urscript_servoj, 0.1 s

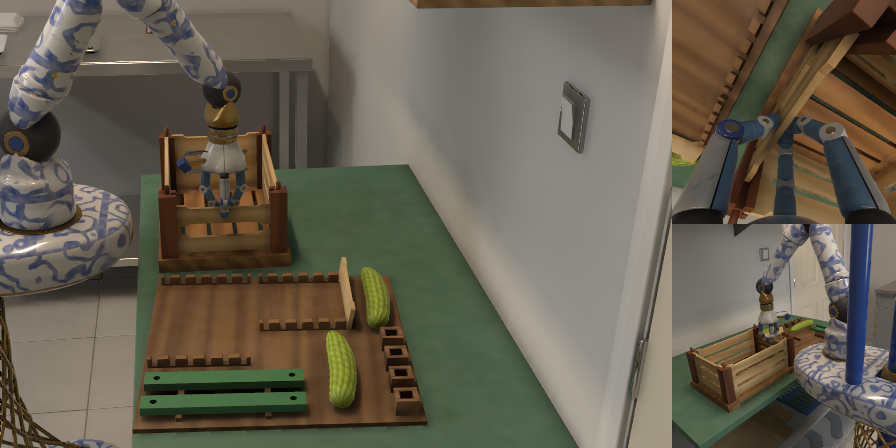R joints 18 21 29 126 -19 37 -66, 413 42 123, -1 -2 -100, -1 100 -2, 2, tips 0 -12 145, 5 6 143, -5 6 143. Torso joints 572. Base. Camera 345 -1760 956, 15 89 -43, 99 -15 2
servoj([0.3138, 0.3708, 0.5060, 2.2020, -0.3245, 0.6508, -1.1494])
rq_move(251)
set_thumb([0.000, -0.012, 0.145])
set_index([0.005, 0.006, 0.143])
set_middle([-0.005, 0.006, 0.143])
set_torso([0.572])
set_base([0.000, 0.000, 0.0000])

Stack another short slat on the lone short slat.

servoj([0.2906, 0.4046, 0.4818, 2.2115, -0.3600, 0.6081, -1.1179])
rq_move(227)
set_thumb([0.000, 0.010, 0.131])
set_index([-0.016, -0.009, 0.126])
set_middle([0.016, -0.009, 0.125])
